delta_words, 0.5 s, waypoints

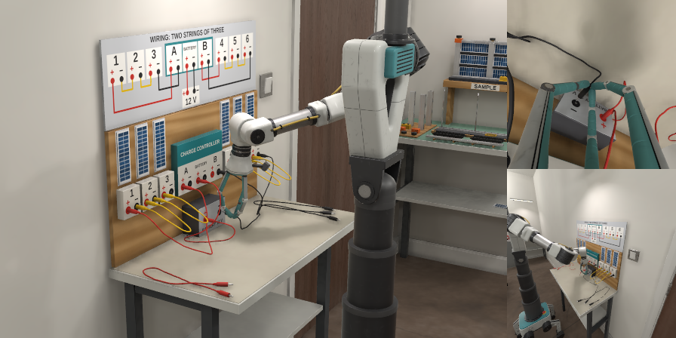R -58 777 2207, -11 99 5, -45 0 -89, 4, tips 0 -11 199, 3 4 198, -7 6 198. Base. Camera 1631, 0 27 96, 100 0 0

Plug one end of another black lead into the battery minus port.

R left 5 down 1 away 4 ccw 4 close 4t500506498i496496498m504496498 B500500500
